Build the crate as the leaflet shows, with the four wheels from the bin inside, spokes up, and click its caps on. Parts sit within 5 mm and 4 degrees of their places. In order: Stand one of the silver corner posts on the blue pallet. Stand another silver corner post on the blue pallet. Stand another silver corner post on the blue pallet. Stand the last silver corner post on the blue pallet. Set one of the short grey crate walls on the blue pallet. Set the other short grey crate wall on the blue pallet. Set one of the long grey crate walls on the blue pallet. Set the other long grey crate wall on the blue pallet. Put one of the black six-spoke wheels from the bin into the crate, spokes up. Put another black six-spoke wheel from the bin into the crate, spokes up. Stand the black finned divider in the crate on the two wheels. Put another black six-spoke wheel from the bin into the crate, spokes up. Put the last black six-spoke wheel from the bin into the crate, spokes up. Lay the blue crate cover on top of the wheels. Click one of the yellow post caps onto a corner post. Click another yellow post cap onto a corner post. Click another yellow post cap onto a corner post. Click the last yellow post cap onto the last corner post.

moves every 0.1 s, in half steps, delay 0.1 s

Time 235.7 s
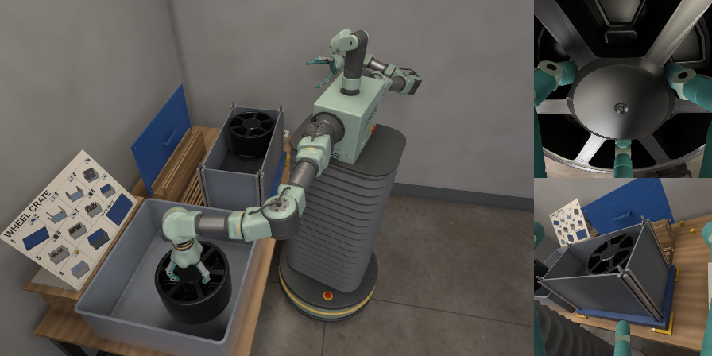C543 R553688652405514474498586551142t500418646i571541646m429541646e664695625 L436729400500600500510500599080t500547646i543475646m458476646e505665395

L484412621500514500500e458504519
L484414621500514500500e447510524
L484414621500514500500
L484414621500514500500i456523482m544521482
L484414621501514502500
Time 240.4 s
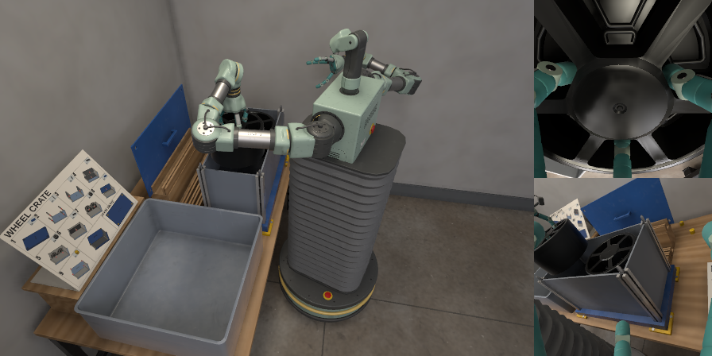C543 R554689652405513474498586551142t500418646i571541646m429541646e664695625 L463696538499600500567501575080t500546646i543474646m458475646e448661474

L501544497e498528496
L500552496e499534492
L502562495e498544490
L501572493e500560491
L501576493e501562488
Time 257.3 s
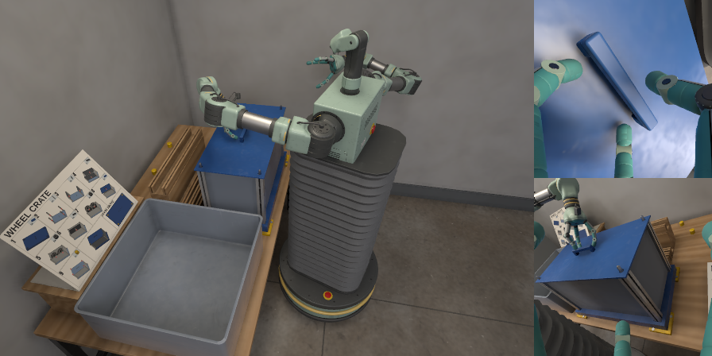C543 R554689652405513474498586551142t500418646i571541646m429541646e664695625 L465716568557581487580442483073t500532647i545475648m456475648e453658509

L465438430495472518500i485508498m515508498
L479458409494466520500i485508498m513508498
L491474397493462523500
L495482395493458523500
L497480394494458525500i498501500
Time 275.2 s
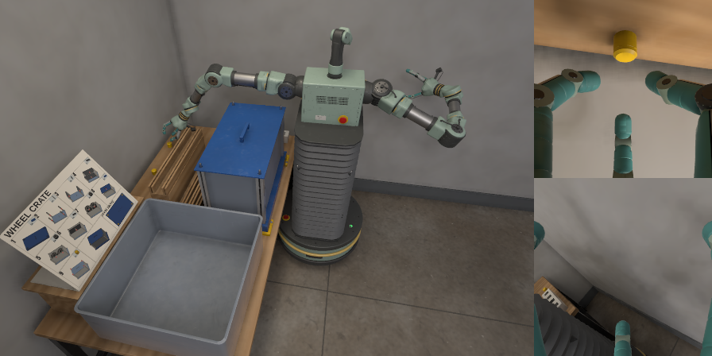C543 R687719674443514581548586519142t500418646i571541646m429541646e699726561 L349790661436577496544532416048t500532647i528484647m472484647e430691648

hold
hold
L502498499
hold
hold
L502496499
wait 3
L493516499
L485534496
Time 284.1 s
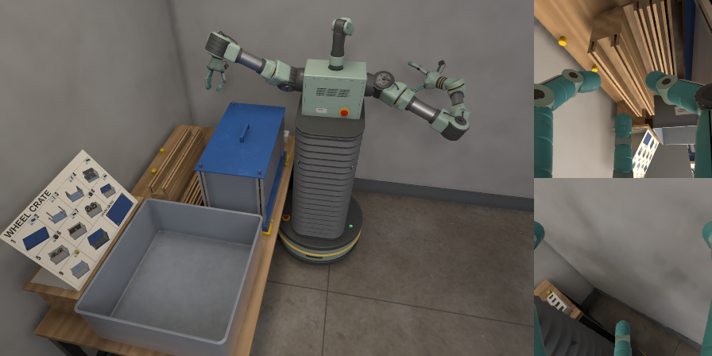C543 R687709674443513581548586519142t500418646i571541646m429541646e699716561 L416719665475592469597524491047t500532647i527484647m473484647e441645617

L384580515529516491500
L384582515527516492500
L387584516527514492500
L388586515527514492500
L399594514525514493500e471586509
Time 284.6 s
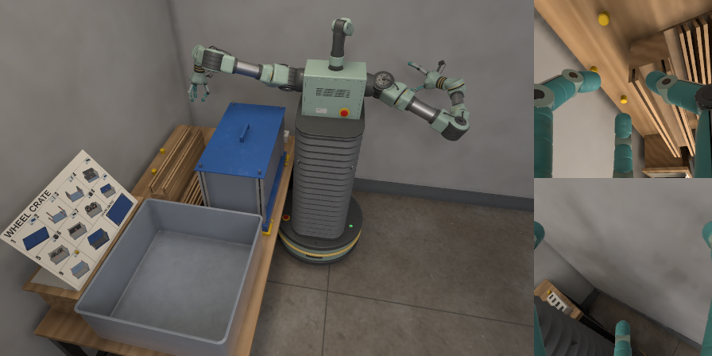C543 R687709674443513581548586519142t500418646i571541646m429541646e699716561 L392737669480597490597519486047t500532647i527484647m473484647e435660615

L411604511522512495500e473590514
L430618509518510496500
L449628508514506496500
L469634505508504499500
L484636503
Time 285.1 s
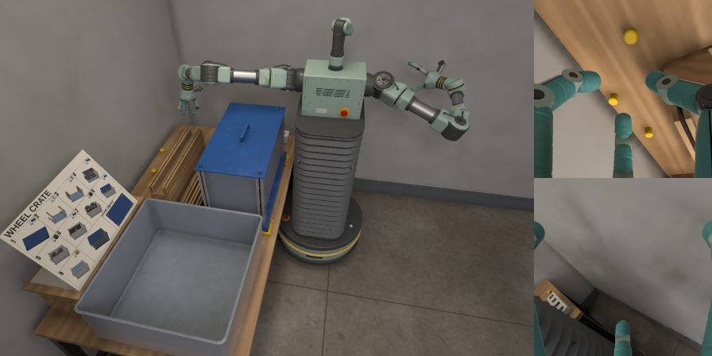C543 R687709674443513581548586519142t500418646i571541646m429541646e699716561 L378762671484599503597517481047t500532647i527484647m473484647e430678620

L494632501e491564539
L499626498
L502604499
L501578497
L499544498
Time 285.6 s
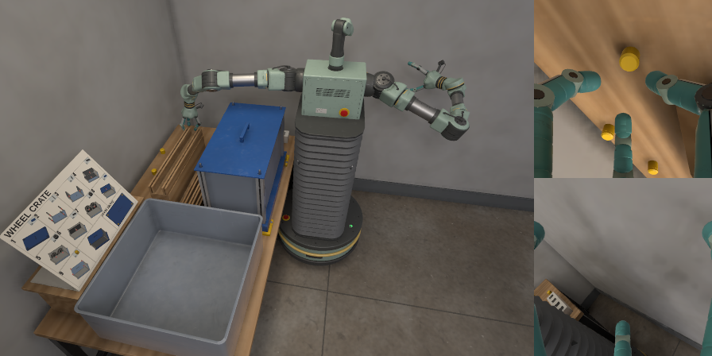C543 R687709674443513581548586519142t500418646i571541646m429541646e699716561 L377787672483599503597517481047t500532647i527484647m473484647e428689629

hold
hold
hold
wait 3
L504496498
hold
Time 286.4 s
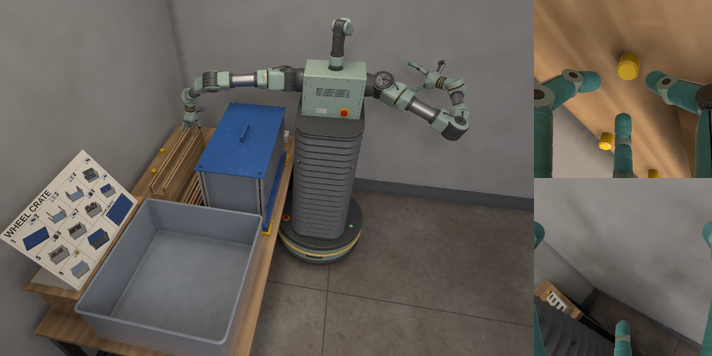C543 R687709674443514581548586519142t500418646i571541646m429541646e699716561 L377790672483598503597517481047t500532647i527484647m473484647e428690630

hold
hold
hold
L500516500
L498538501
L498558501
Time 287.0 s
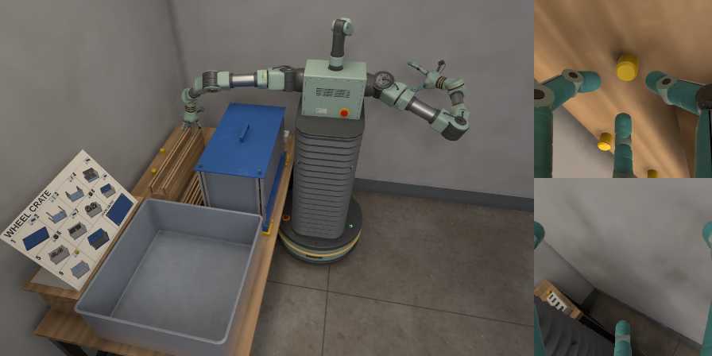C543 R687709674443513581548586519142t500418646i571541646m429541646e699716561 L378792671483599503597517481047t500532647i527484647m473484647e428691632

L496564502502500499500e505528566
L496558500
L494546501
L495528498
hold
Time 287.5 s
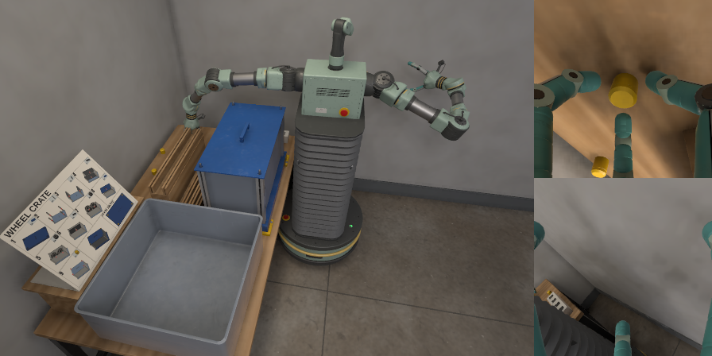C543 R687709674443514581548586519142t500418646i571541646m429541646e699715561 L377803672484599504597517481047t500532647i527484647m473484647e429695643

hold
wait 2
L502498499
hold
Lt500491500i493504500m507504500
Lt500488500i490506500m510506500
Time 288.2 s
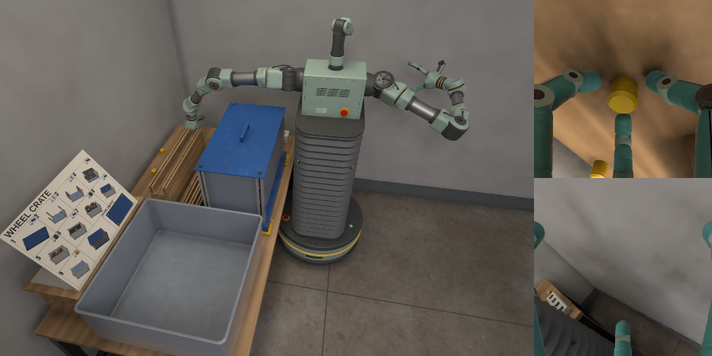C543 R687709674443513581548586519142t500418646i571541646m429541646e699715561 L377804672484599504597517481047t500532647i527484647m473484647e430696648

Lt500496500i497502500m503501500
Lt500491496i488507495m512507495
Lt500497500i497502500m503502500
Lt500491497i489506496m511506496
Lt500481491i478513486m522513486
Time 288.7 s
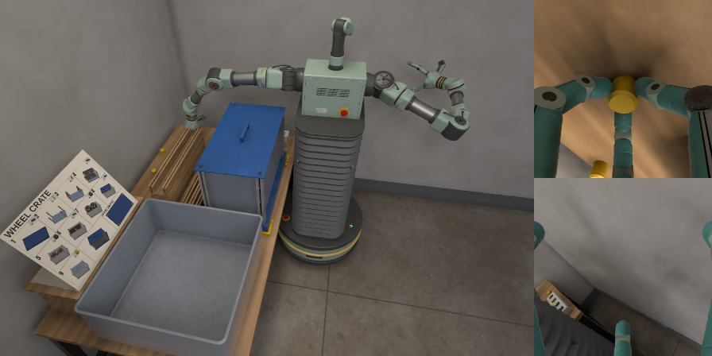C543 R687709674443514581548586519142t500418646i571541646m429541646e699715561 L377804672484599504597517481025t500521646i518490646m482490646e430696648

Lt500473483i467519474m533519474
L501486497t500476486i472516479m529516478
L501466497t500478488i474515482m527515481
L501440497
L502408499498500501500i474516481m528515480
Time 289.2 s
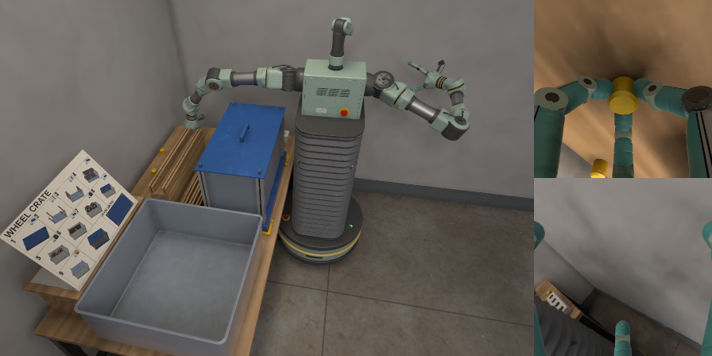C543 R687709674443514581548586519142t500418646i571541646m429541646e699715561 L377802672484599504597517481020t500518645i515491644m484491645e429694642

L504382498498498501500
L510364498499494503500
L521358497501490502500
L538362496500484500500
L553368496499480498500
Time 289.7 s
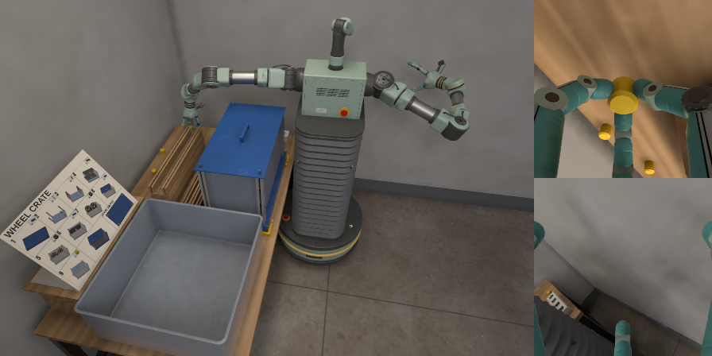C543 R687709674443513581548586519142t500418646i571541646m429541646e699715561 L379778671483599503597517485020t500518645i516491644m484491645e429679625

L567376494501474497500
L576380493501470497500
L581384490501466497500
L585386488500466496500e530428454
L585388490502464495500
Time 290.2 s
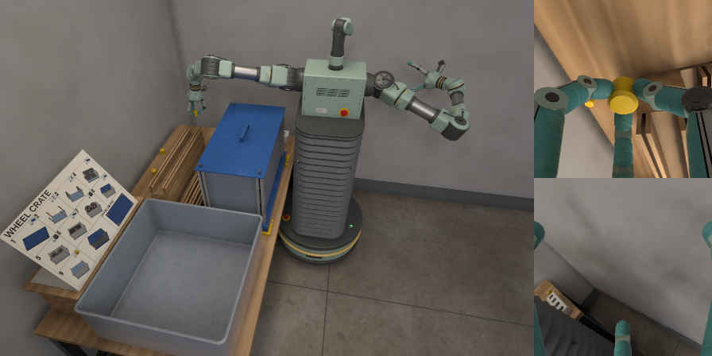C543 R687709674443513581548586519142t500418646i571541646m429541646e699715561 L392755670484599500599516502020t500518645i516491644m484491645e433665616

L585388490502464495500
L585388490502464495500e535440460
L585390488500466496500e534446463
L585390488500466496500e535450465
L587392489500464496500
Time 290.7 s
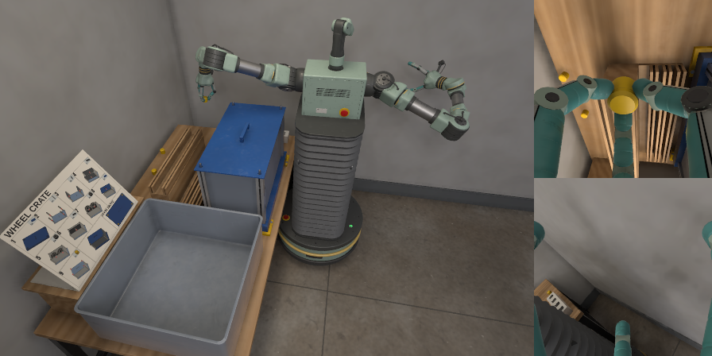C543 R687709674443513581548586519142t500418646i571541646m429541646e699715561 L411730668487599497595514530020t500518645i516491644m484491645e441650605

L594396489502462495500
L600406488502458495500
L605420486502456495500e533464472
L610438486501454493500e514496472
L608456487501456493500e493528475
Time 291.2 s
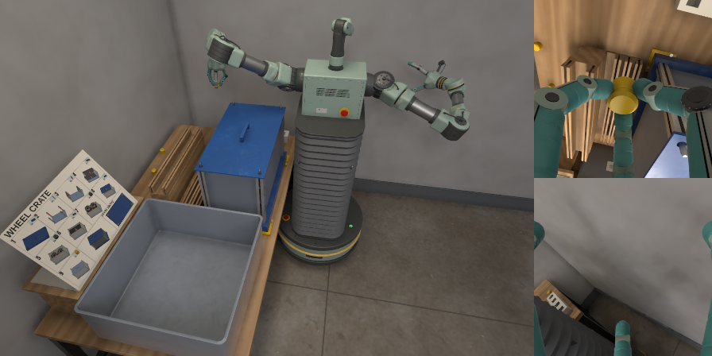C543 R687709674443513581548586519142t500418646i571541646m429541646e699715561 L432710666490599495582511556020t500518645i516491644m484491645e449641600

L599474486501458493500e481544482
L578486489502466495500e483538490
L558494492501474497500e488524497
L533498496
hold
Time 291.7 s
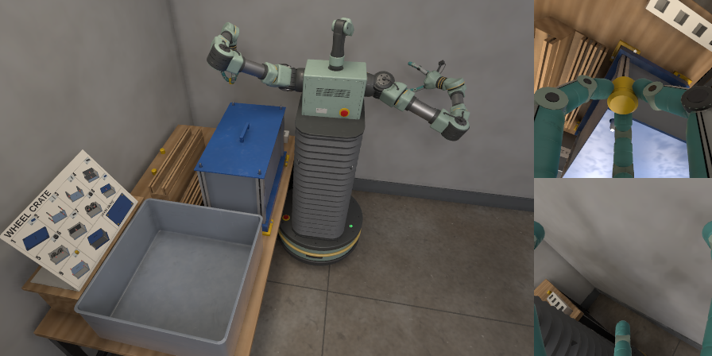C543 R687709674443513581548586519142t500418646i571541646m429541646e699716561 L449705663494600494566508575020t500518645i516491644m484491645e446647597

hold
hold
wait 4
L498500501
Lt500478488i474516482m528514481
hold
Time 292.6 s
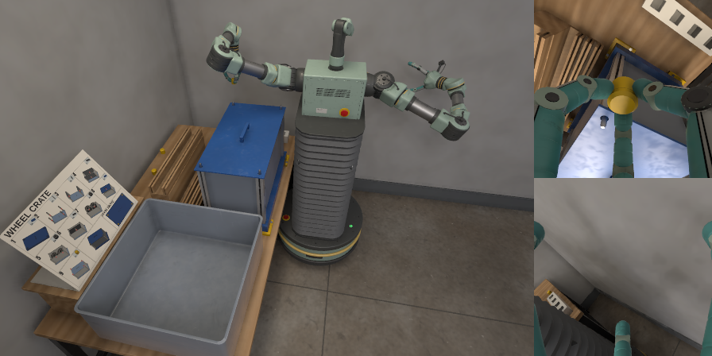C543 R687709674443513581548586519142t500418646i571541646m429541646e699716561 L451706663495600494565508576020t500518645i516491644m484491645e446647597

hold
B498500500
B489498499
B473495498
B458492497
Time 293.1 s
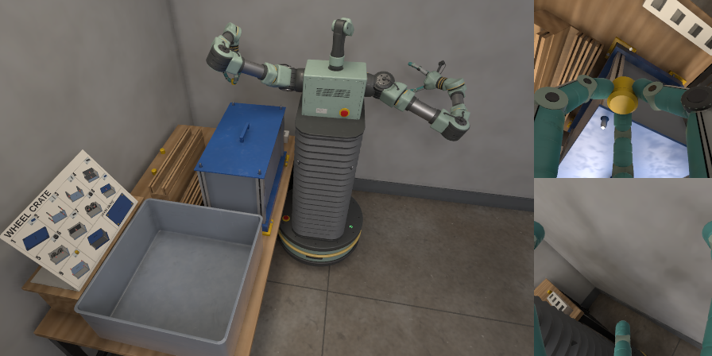C543 R687710673443514581548586518142t500418646i571541646m429541646e699716560 L450706663495600493565508576020t500518645i516491644m484491645e446647596

B449491497
B447491497
B451492497
B463493498
B480496499
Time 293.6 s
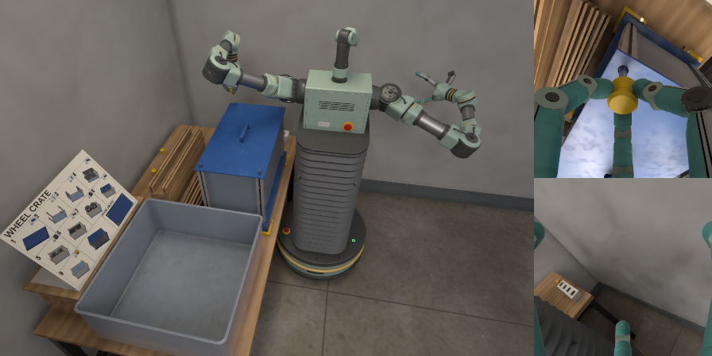C543 R688709642444513582548586519142t500418646i571541646m429541646e698716534 L451705635495600495566507575020t500518645i516491644m484491645e445647572

hold
hold
hold
hold
hold
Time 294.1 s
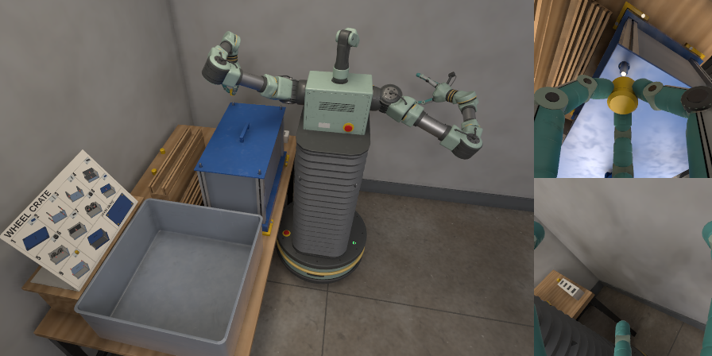C543 R688710642444514582548586518142t500418646i571541646m429541646e698716529 L451706635495600494566508575020t500518645i516491644m484491645e445647568

hold
hold
hold
hold
hold
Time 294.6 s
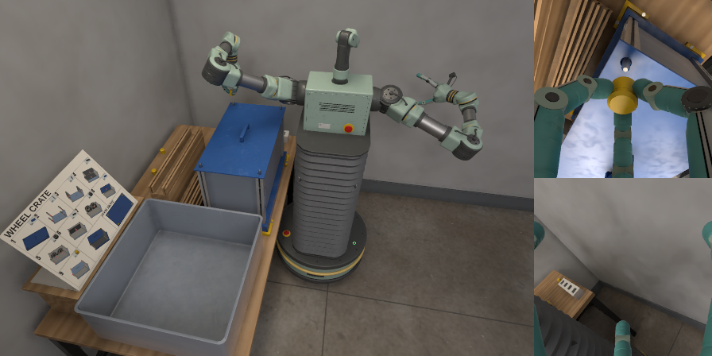C543 R688709641444513582548586518142t500418646i571541646m429541646e698716528 L451706634495600494566508575020t500518645i516491644m484491645e445647567

hold
L499502498
L499516498
L498534501i474515482
L498544501
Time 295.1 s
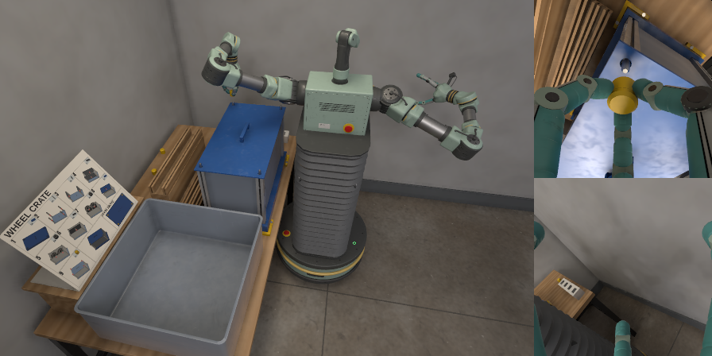C543 R688709641444513582548586519142t500418646i571541646m429541646e698716528 L451708634495600494566508575020t500518645i516491644m484491645e445648568

L498544501
L498530501
hold
L499504498
hold
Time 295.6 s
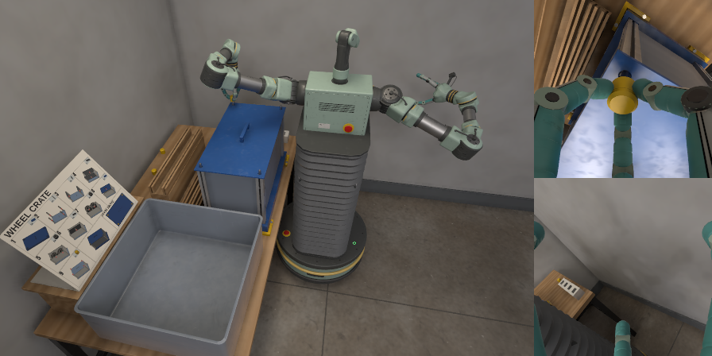C543 R688709641444513582548586518142t500418646i571541646m429541646e698716528 L451714634495600494566508575020t500518645i516491644m484491645e443651568

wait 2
L500500500
L500504500
L500510500
L499512498
L499514498
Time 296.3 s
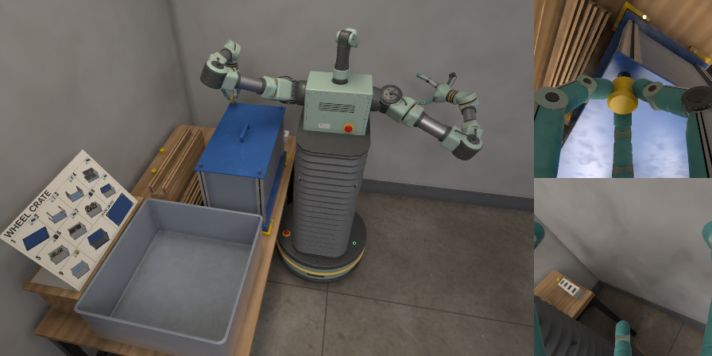C543 R688709641444513582548586518142t500418646i571541646m429541646e698716528 L451716634495600494566508575020t500518645i516491644m484491645e443652568

L500514500
L500514500
L500514500
L500514500
L500514500
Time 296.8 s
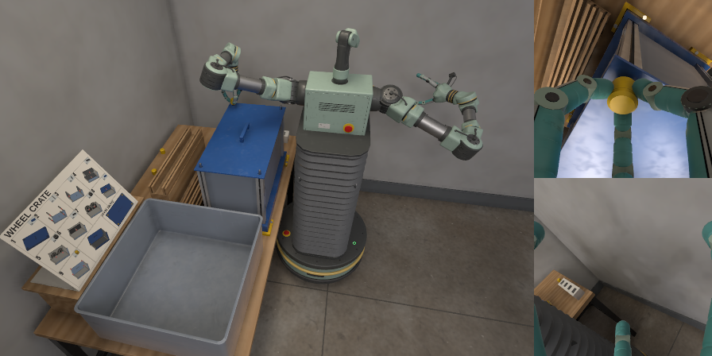C543 R688709641444513582548586518142t500418646i571541646m429541646e698716528 L451719634495600494566508575020t500518645i516491644m484491645e442653569

L499512498
L499512498
L499510498
L498510501
L498498501
